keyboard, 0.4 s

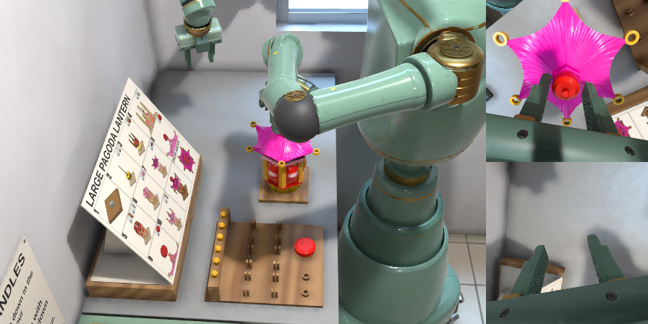R -164 956 1372, -8 96 26, 96 0 29, 50. L 47 1007 1158, 0 100 0, -77 0 -64, 39. Base. Camera 1220, -4 70 71, 100 5 0

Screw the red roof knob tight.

L> q48
